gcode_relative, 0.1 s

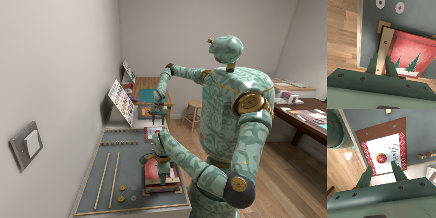R 388 -228 891, 0 0 -100, 100 0 0, 54. L 413 243 877, -3 -1 -100, 0 -100 1, 23. Base. Camera 504 763 1462, -13 -90 -42, -99 13 5

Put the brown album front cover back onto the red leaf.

T2 G91 G1 X0.8 Y0.6 Z-1.6 A0.0 B0.0 C0.0 S0.1
